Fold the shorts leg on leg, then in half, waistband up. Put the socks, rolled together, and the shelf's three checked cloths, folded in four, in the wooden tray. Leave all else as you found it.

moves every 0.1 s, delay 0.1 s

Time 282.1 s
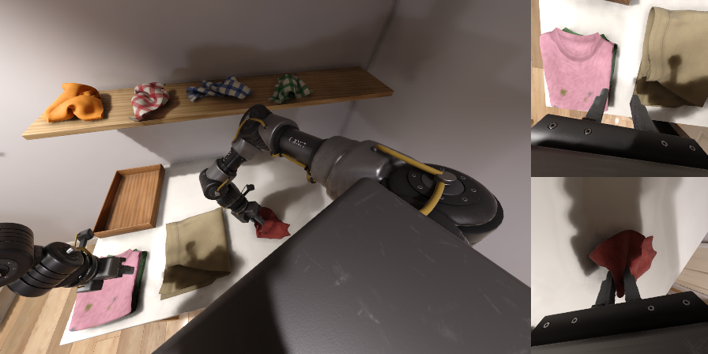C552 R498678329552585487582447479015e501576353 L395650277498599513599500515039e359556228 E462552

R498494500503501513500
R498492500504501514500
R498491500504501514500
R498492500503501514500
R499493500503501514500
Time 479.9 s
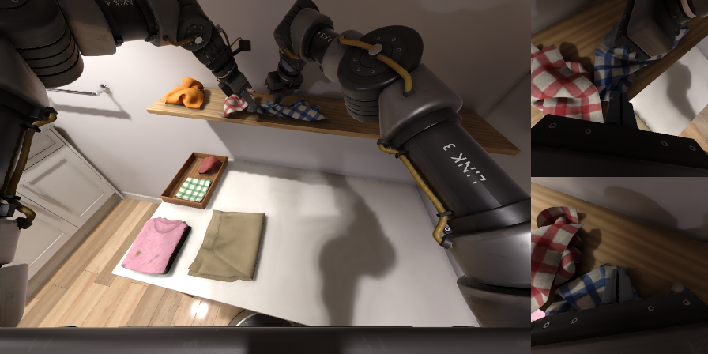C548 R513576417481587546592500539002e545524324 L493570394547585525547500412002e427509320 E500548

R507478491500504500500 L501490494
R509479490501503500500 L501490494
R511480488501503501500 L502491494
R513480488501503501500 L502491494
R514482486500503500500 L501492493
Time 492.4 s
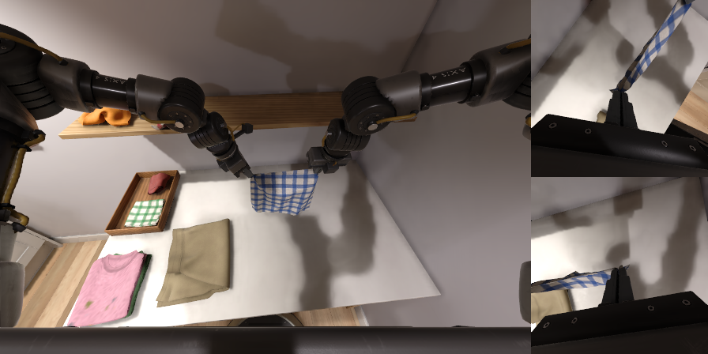C548 R547610357496593538600501509002e602516318 L490610352538591519545500411002e409523322 E500548

hold
hold
hold
hold
hold
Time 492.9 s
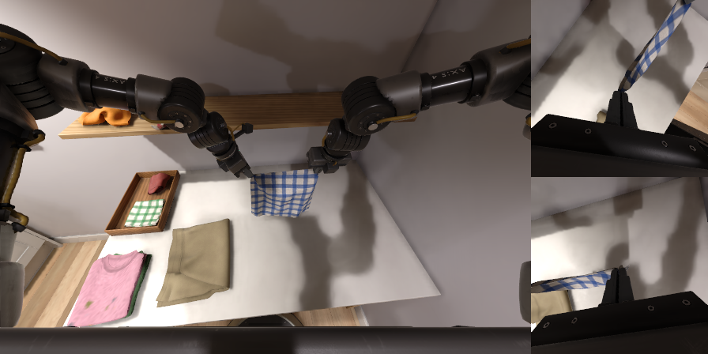C548 R547610357496593538600501509002e602516317 L490610352538591519545500411002e409523322 E500548

hold
hold
hold
hold
R500501503 L500501503
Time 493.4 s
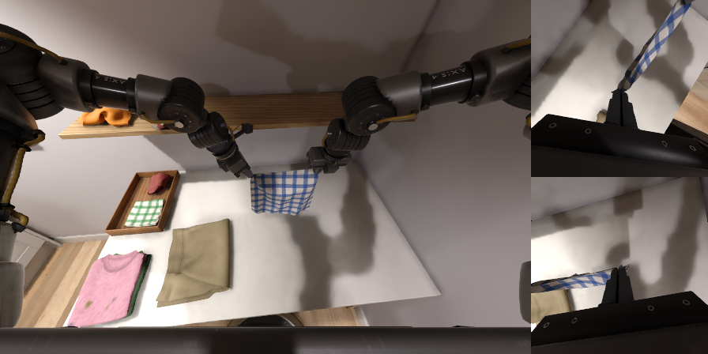C548 R547610357496593538600501509002e602516317 L490610352538591519545500411002e409522322 E500548

R499503507501501500500 L500503507
R499505511 L499505511500501500500
R498506513502500499500 L499506513
R498506514 L500507514500501500500
R498506514502500500500 L500507514500502500500
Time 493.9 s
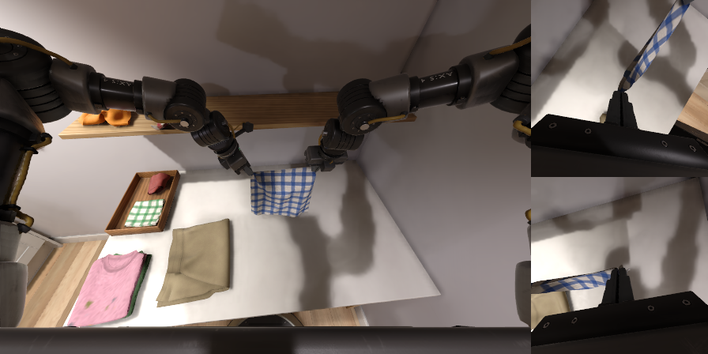C548 R546612362497592539600500509002e600519319 L490612357538591518544500410002e409525323 E500548

R498506514 L499506514
R498506513502500500500 L499506513
R498504510502500500500 L500505510500501500500
R499503507 L500503507
L500501503
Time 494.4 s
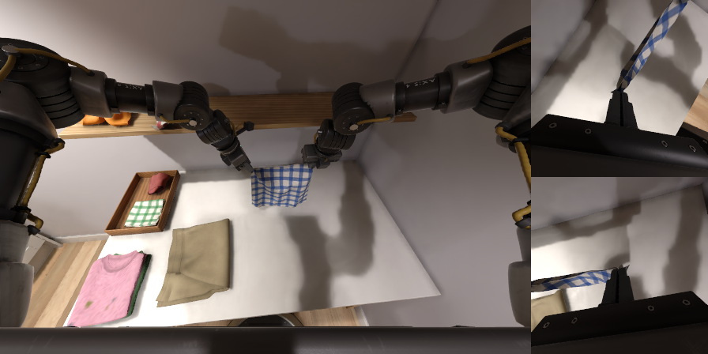C548 R545615369497591542600499509002e598523321 L489615364538591517542499409002e412528325 E500548

hold
hold
hold
R500504498 L500504498
R500509495499500500500 L500508495
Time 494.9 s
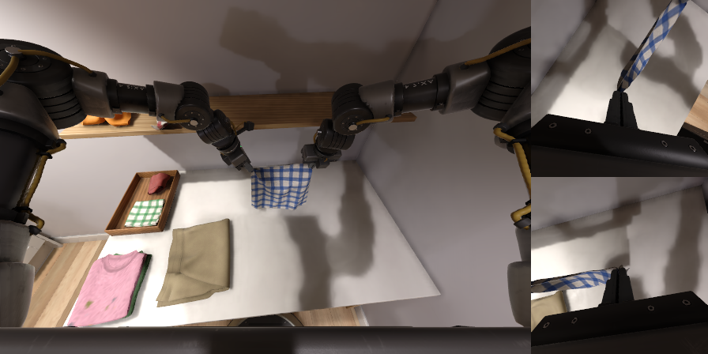C548 R545615369497591542600499509002e598523322 L489615365538591518542500409002e412528325 E500548

R501513491497500500500 L501513491
R501515489496501500500 L501515489
R501515487497501500500 L501515487
R501513485497500500500 L501513485500501501500
R502511483497500500500e501501500 L501512483
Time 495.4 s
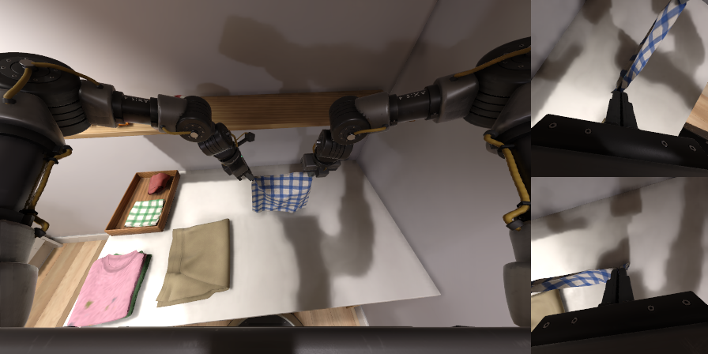C548 R546623363497593537600500508002e599527323 L490623358538591517542500409002e411533326 E500548

R502511482497500500500e499503501 L501511482500501501500
R501510481497500500500e500504501 L501510481499502501500
R501510481497500499500 L502510481499502501500
R502510481498500499500 L502510481499501502500
R502510481498500500500 L501510481e506502502
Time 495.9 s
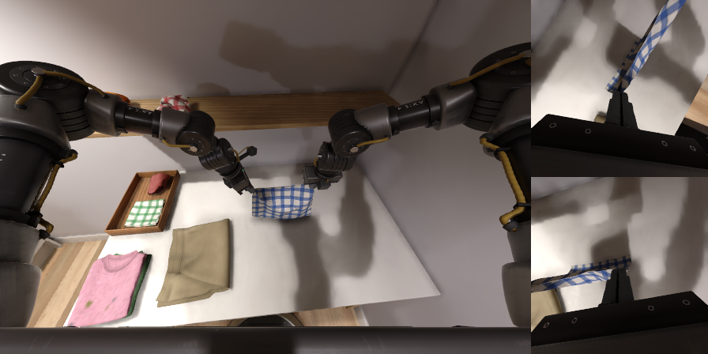C548 R546628354498594533600500508002e598529323 L491629349537592516540500408002e411535326 E500548

R502510481497500500500 L502510482500501501500e503501501
R502511482 L502511482500502500500
R502512483498500500500 L501512483
R501512483498500500500 L501511484500501500500
R501512483 L502512483499502501500
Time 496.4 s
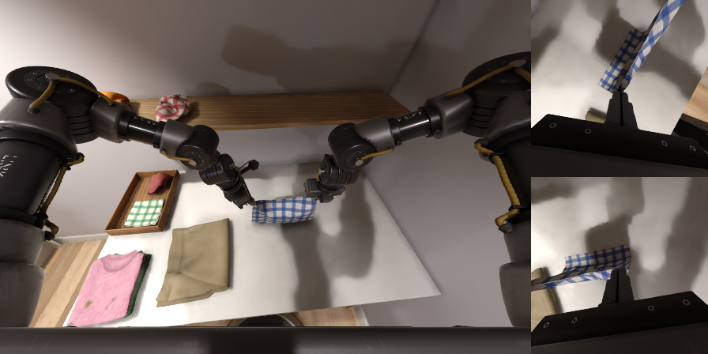C548 R548634345498596529600500508002e599532324 L491634340536592515538500408002e413538327 E500548

R501512483498500500500 L502513483
R502513484 L502512483500501500500
R502513484498500500500 L501512483500501500500
R501513484 L501513483
R501513483498500499500 L501513484500501501500
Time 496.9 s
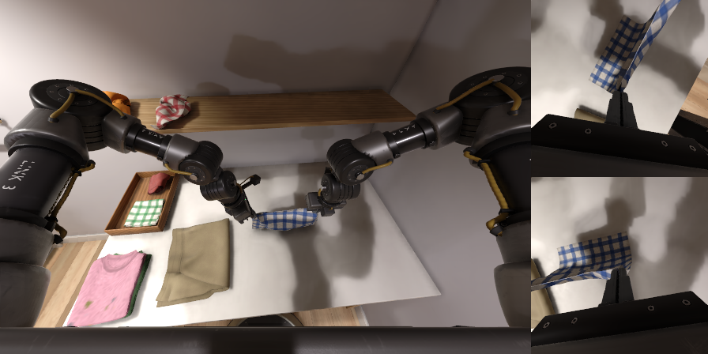C548 R548641336498596526600500508002e599537325 L492641331536592514536500407002e415543328 E500548

R501513483e493508504 L501513484500502501500
R501513483498500500500e495509503 L501513484
R501513484 L502513483
R502513484e501517501 L502513484
R502512484499500500500e504523501 L502513484
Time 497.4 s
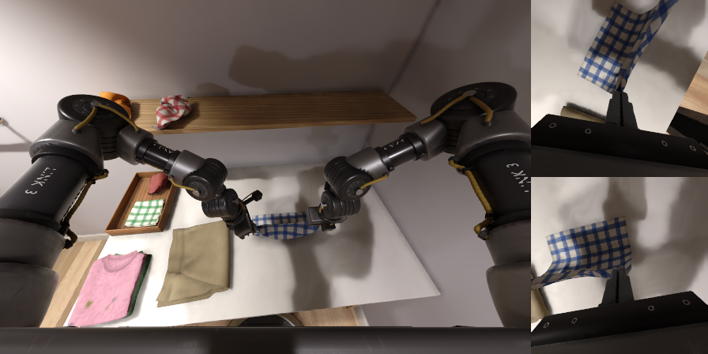C548 R549649327498597524600500509002e597543326 L493648322535593513534500406002e418550329 E500548

R502513484 L501513484
R502513484499501500500 L501513484
R501513484 L501513484
R501513484499500500500 L501513484
R501513484 L501513484e507513501
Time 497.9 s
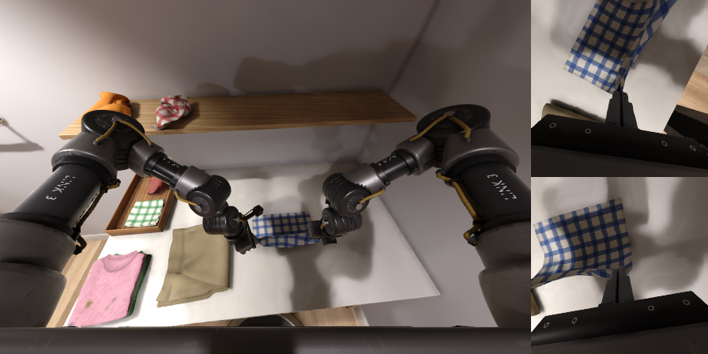C548 R550656318498597522600500508002e597553327 L494656313535593513534500406002e421558330 E500548

R501510488499500500500 L501510488
R501507492 L501507492
R500503496499500500500 L501503495
hold
hold
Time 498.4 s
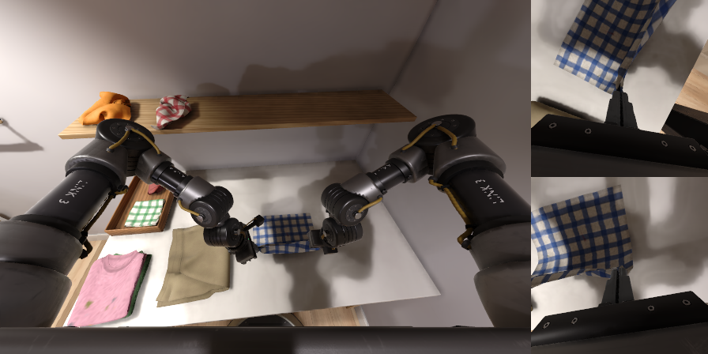C548 R550660314498598521600500508002e596559327 L494660308535593513534500406002e424563330 E500548

hold
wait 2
R500499504501500500500 L500499505
R500497508 L500497509500501499500
R500496513502500500500 L500496513
R500496516502500500500 L500496516
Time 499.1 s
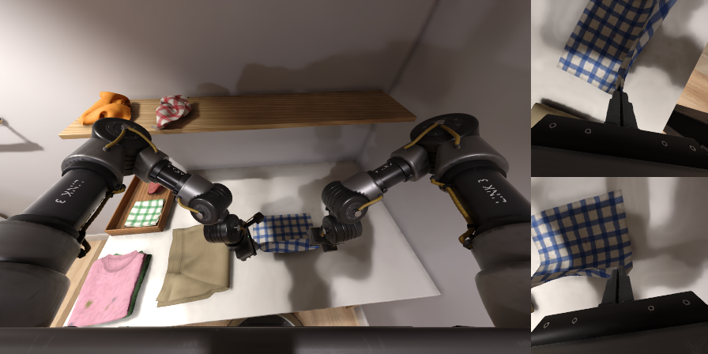C548 R550659316498598522600500509002e597558327 L494659311536593513534500406002e422562330 E500548

R500497517503500500500 L500497517
R501498517503500500500 L500498517501501499500
R501498517503500500500 L500498517
R500499516503500501500 L500499516500501499500
R499500516503500501500 L500500516
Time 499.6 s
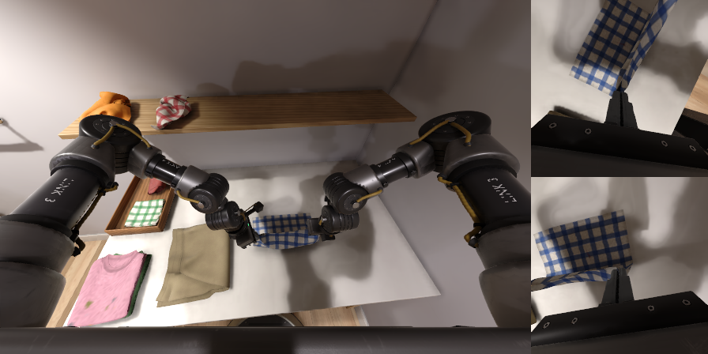C548 R550657326498596527600500509002e600556325 L494658321537592513533500405002e418560329 E500548

R500501515503500500500 L500501515501501499500e497496500
R501504514503500500500 L501504514e498500500
R501507513503500500500 L501507514500501499500e498505499
R501510514503500500500 L500510513500501499500
R501512514504500501500 L500512514501501499500
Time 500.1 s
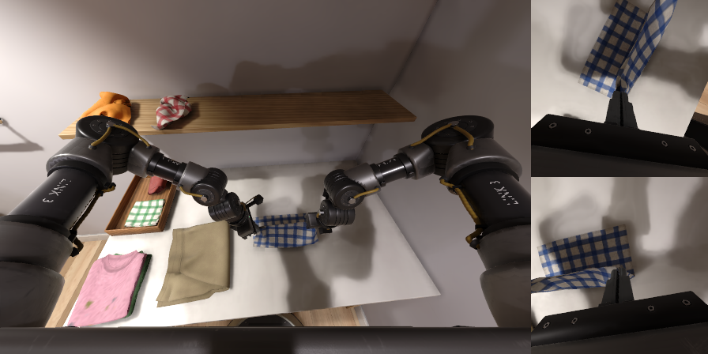C548 R550660334498595532600499509002e602559325 L495660329539591512531500405002e416561329 E500548

R501512513504500501500e503508498 L500513513501501499500
R501513513504501500500e501509500 L500513513500501499500
R499512513503501500500 L500512513500501499500
R499512512503500501500 L499512512501502499500
R499511513504500501500 L500512512501502498500
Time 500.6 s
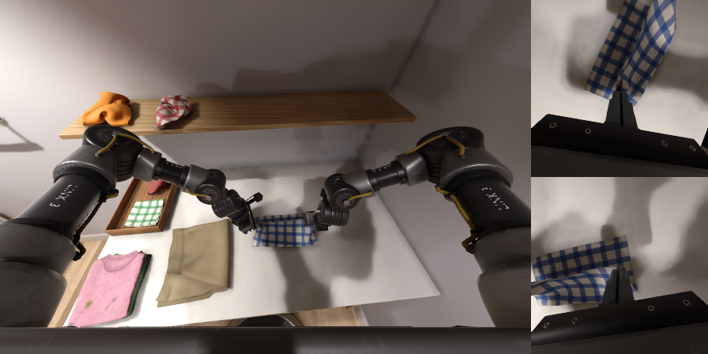C548 R550667340497593537600500508002e602564324 L495667336540591512529500404002e416566328 E500548

R499511512503500500500 L499511512
R499511512503500500500e502515496 L499511512500501499500
R499511512503500501500e508518493 L499511512500501499500
R499512512504500501500e505517494 L499512512501501499500
R499511511504500500500e501512497 L499512511501501499500e499513497
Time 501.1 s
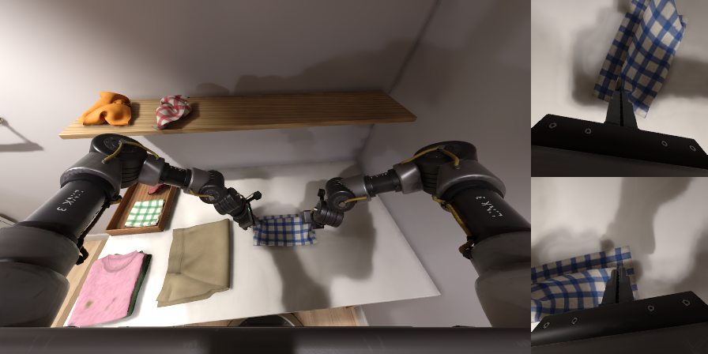C548 R550674348496590543600500508002e604573321 L494674343543590512527500404002e416571327 E500548

R499509508 L499509509501501499500e497514496
R499506506502500500500 L499506506500501499500e496512496
L499503503
R500501501
hold
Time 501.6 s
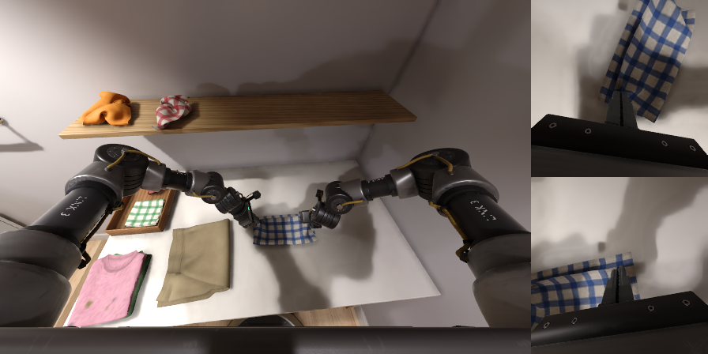C548 R550677350497589546600499509002e604575321 L494677346544589511525500403002e415576326 E500548

L500500499
hold
hold
hold
hold
L500500499
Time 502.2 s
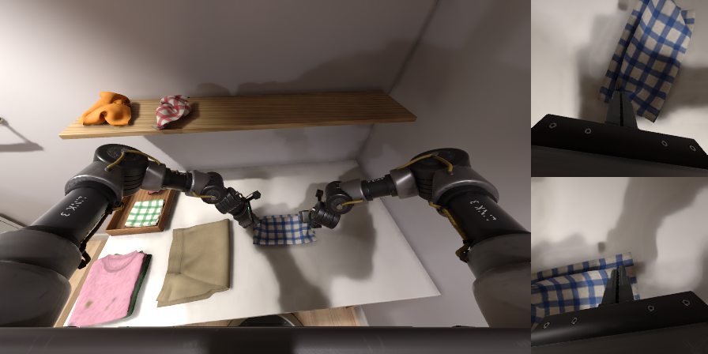C548 R550677350497589546600500509002e604576321 L494677346544589512525500403002e415576326 E500548

hold
L499500500
hold
R500501500 L500501501
R500502502 L500503502500501500500
R500504504501500500500 L500505503
